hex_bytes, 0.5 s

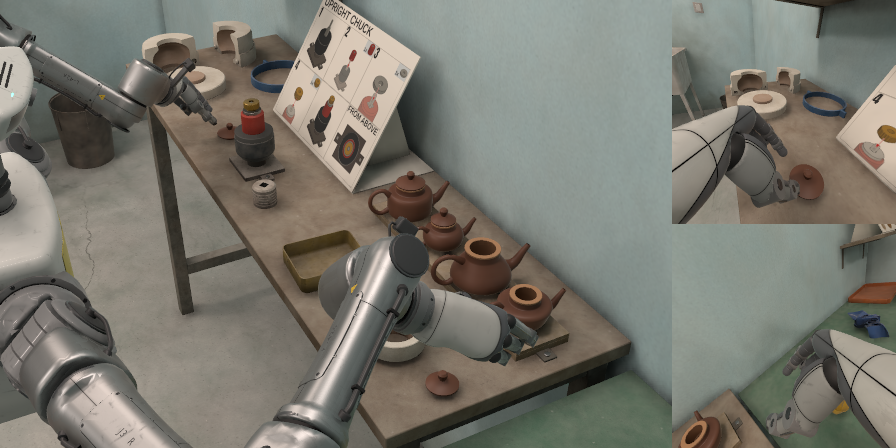R 196 734 836, 45 67 59, 80 -1 -60, 37, tips 13 14 134, 16 87 136, 7 47 80, -11 43 71. L -302 850 1704, 57 79 22, 32 3 -95, 22, tips 14 -24 134, 16 -78 136, 7 -47 80, -11 -43 71. Base. Camera 1766, -1 56 83, 100 3 0

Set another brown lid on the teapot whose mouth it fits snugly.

800800801800800800A3A80080080080080080080080080080080080085C7FAA49800800800EAC81478B7FF802889802800800800800800800800800800
